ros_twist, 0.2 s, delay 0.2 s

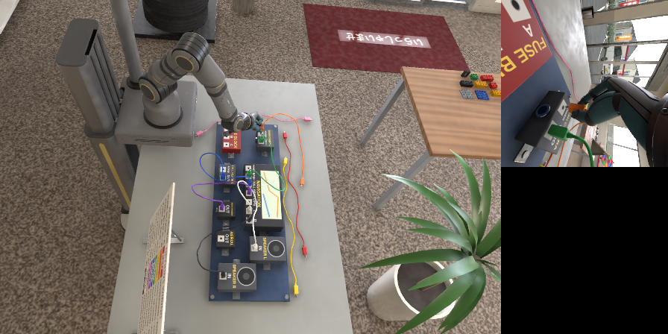R 448 0 88, 63 -6 -78, 17 98 6, 3, tips 15 27 105, 15 48 106, 6 38 52. Base. Camera 275 -852 1184, 10 51 -85, 99 -1 11

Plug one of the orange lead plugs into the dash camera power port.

twist: {linear: {x: -0.002, y: -0.002, z: -0.008}, angular: {x: -0.03, y: -0.01, z: 0.00}}
gripper: {position: 0.000}
thumb: {thumb_x: 0.000, thumb_y: 0.000, thumb_z: 0.000}
index: {index_x: 0.000, index_y: 0.000, index_z: 0.000}
middle: {middle_x: 0.000, middle_y: 0.000, middle_z: 0.000}
cmd_vel: {linear: {x: 0.000, y: 0.000}, angular: {z: 0.00}}
